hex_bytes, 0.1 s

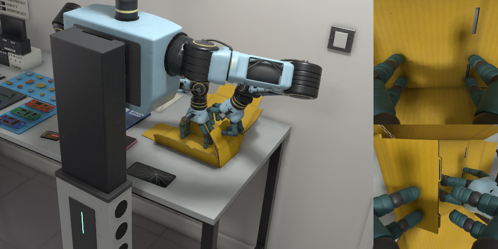R 153 882 1520, -39 88 26, -73 -47 49, 34, tips 19 -25 110, 19 25 110, -19 25 110, -19 -25 110. L 82 969 1592, 0 100 0, -80 0 60, 88, tips 19 52 131, 19 -53 131, -19 -52 131, -19 53 131. Base. Camera 986, 2 50 87, 100 -5 0

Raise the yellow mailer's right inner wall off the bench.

80480F83978780A802B068008008008008008008008008008008008008008008008008008003E7800800800800800800800800800800800800800800800
